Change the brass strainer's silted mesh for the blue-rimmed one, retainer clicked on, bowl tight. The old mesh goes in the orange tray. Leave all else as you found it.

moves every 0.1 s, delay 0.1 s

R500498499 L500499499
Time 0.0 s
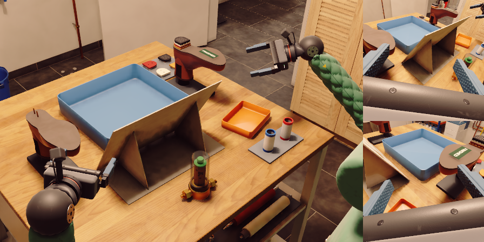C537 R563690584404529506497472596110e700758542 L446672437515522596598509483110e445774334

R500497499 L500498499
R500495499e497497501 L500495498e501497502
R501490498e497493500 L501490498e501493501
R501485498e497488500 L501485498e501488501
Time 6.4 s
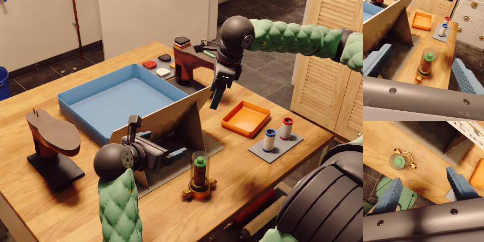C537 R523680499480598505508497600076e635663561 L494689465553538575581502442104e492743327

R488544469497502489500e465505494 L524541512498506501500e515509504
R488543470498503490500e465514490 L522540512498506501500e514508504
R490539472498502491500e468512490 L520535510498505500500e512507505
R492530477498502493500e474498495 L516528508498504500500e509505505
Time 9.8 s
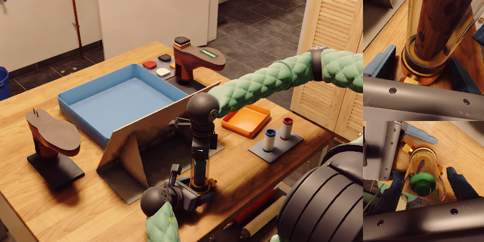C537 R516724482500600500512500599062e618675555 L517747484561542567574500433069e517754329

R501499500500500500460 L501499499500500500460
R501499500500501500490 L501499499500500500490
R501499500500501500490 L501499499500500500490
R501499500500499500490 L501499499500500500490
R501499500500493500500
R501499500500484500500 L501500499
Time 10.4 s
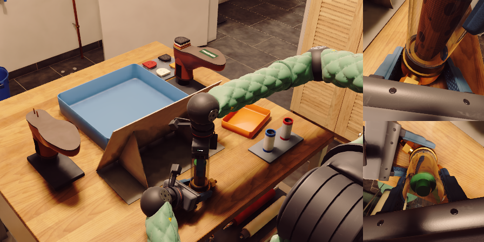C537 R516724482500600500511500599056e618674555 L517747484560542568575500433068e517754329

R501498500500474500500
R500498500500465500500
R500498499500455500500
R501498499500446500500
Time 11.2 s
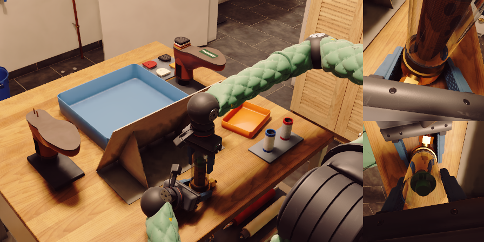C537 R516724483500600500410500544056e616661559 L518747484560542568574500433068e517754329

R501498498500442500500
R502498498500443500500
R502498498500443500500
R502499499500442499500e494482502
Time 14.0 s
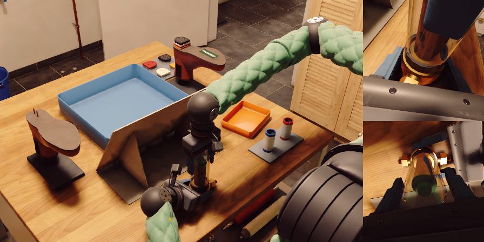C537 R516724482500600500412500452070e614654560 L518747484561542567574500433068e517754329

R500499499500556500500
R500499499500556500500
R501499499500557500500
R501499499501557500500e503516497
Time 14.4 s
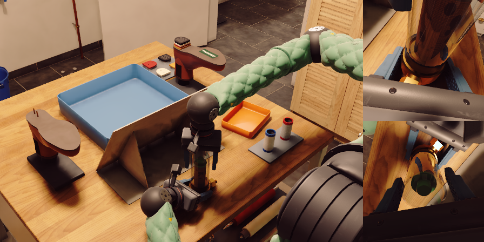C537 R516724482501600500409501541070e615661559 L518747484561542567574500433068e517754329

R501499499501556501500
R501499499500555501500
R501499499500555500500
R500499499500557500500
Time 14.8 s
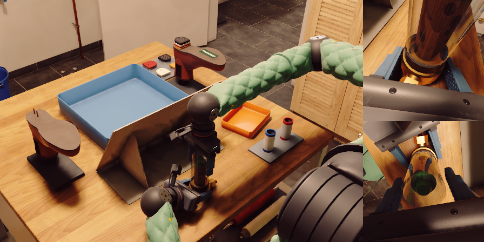C537 R516724482500600500457500590070e617669557 L518747484561542568574500433068e517754329

R500499499500557500500
R501500499500557500500
R501499500501556500500e502518493
R501499500501556500500
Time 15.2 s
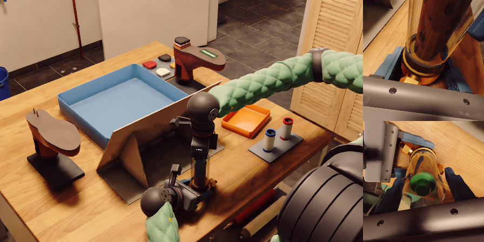C537 R516724483500600500537500593070e619677554 L518747484561542568574500433068e517754329

R500499499500556500500
R501499499500556500500
R500499499500556500500
R501499499501556500500
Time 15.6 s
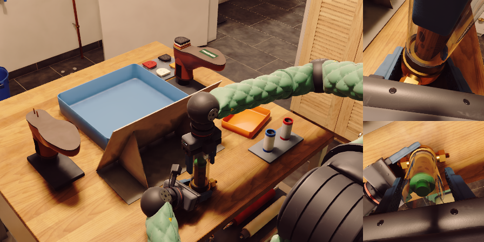C537 R516724483500600500593500537070e620686550 L518747484561542568574500433068e517754329

R501499499501556500500
R500499499500557500500e502522488
R500499499500553500500
R501499499500534500500
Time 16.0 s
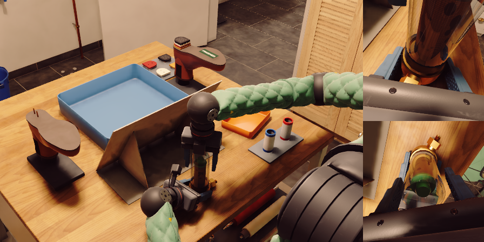C537 R516724483500600500591500459070e621696545 L518747484561542568574500433068e517754329

R501499499501513500500
hold
R500499500500500500460
R501499499500500500460
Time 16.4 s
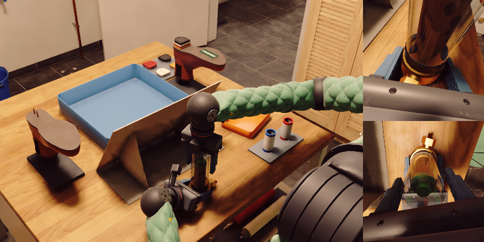C537 R516724483500600500586500448069e621697544 L518747484561542568574500433068e517754329

R501499499500500500460
R501498499500500500460
R501498499500496500490
R501498499500477500490
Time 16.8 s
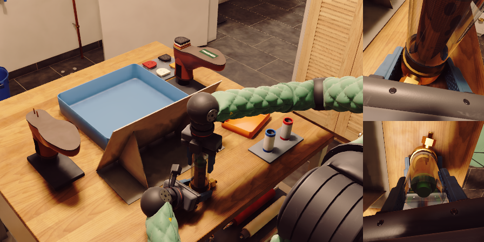C537 R516724483500600500587500450056e621697544 L518747484561542568574500433068e517754329

R501498499500456500490
R501498499500445500500
R501498499500443500500
R501498499500443500500
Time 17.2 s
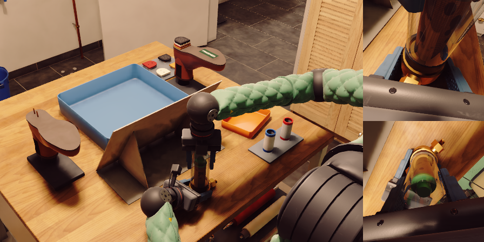C537 R516724483500600500598500519056e620688549 L518747484561542568574500433068e517754329

R502498499500444500500
R502498499500444500500
R502498499500444500500
R502498499500443500500
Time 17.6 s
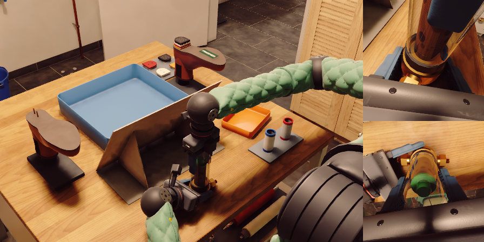C537 R516724482500600500545500589056e619679553 L518747484561542568574500433068e517754329

R502498499500442500500e496476509
R502498499500444499500
R502498500500443499500
R502498500500443499500
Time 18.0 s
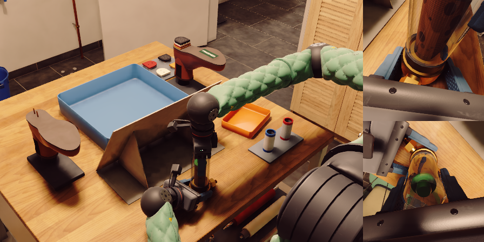C537 R516724482500600500475500597056e617670556 L518747484561542568574500433068e517754329

R502498500500444500500
R502498500500443500500
R502498500500443499500
R502498500501444499500e493480504
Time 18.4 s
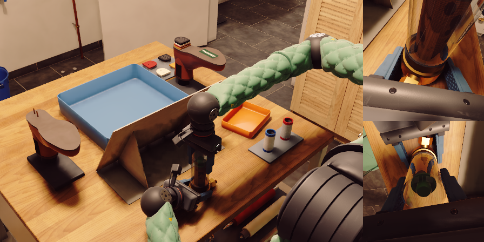C537 R516724482500600500413500549056e616663558 L518747484561542567574500433068e517754329

R502498501501443500500
R502498501500443500500
R502498501501444500500
R501498501501443500500
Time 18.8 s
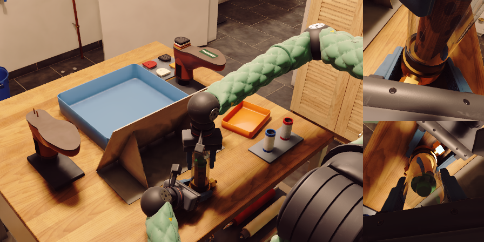C537 R516724482499600500405499469056e614655560 L518747484561542567574500433068e517754329

R501498501501444500500
R501498501501443500500e494481502
R501498500501444500500
R501498500501444500500
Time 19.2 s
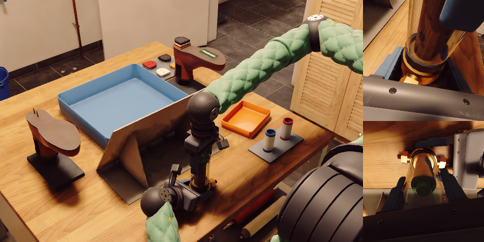C537 R516724482500600500456500410056e612648561 L518747484561542567574500433068e517754329

R501498500501443500500
R501498500501444500500
R501498500500448500500
R501498500500467500500
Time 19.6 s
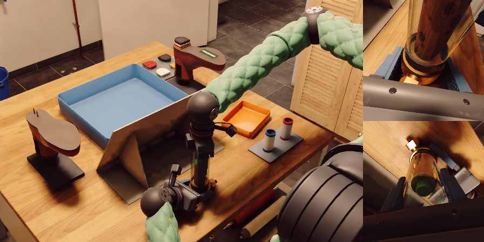C537 R516723482500600500541500409056e611642561 L518747484561542568574500433068e517754329

hold
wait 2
R501498499500500500514
hold
hold
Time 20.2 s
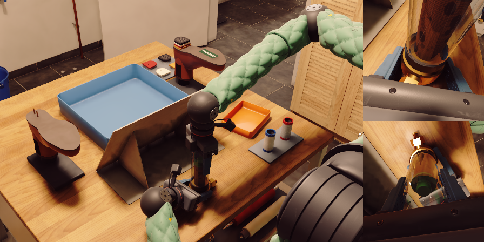C537 R516723482500600500545500411056e610642561 L518747484561542568574500433068e517754329

hold
R500499500
hold
R501499499500512500500
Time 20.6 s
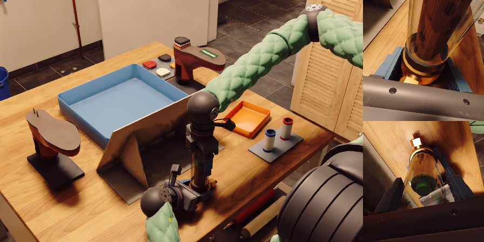C537 R516723483500600500545500411070e610642561 L518747484561542568574500433068e517754329

R501499499501534500500
R501499499501550500500e503512500
R500499499500555501500
R501499499500556501500
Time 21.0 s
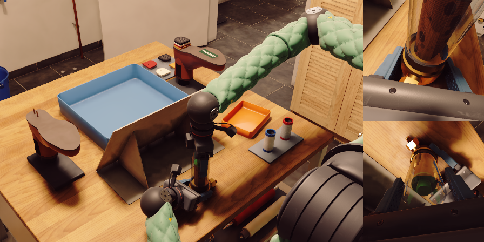C537 R516723482500600500495500400070e611646561 L518747484561542568574500433068e517754329

R501499499500556500500
R501499500500556500500e503515498
R500499500500557500500
R501499499500556500500
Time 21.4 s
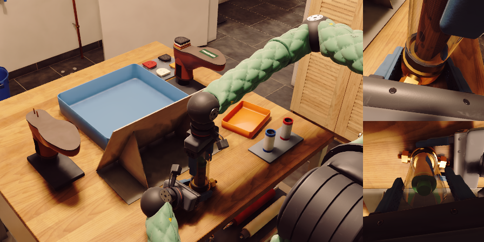C537 R516723483500600500424500435070e613652560 L518747484561542568574500433068e517754329

R501499499500556500500
R501499499500556501500
R501499500500556501500
R501499499500556500500e503515497
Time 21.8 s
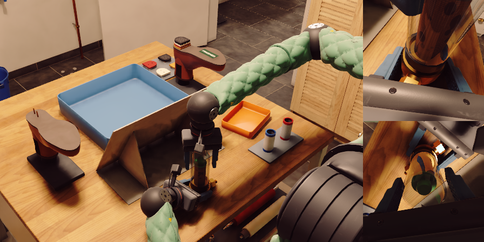C537 R516723482500600500401500511070e616660559 L518747484561542568574500433068e517754329

R500499499500556500500
R500499499500557500500
R501499499500557500500
R501499499501556500500
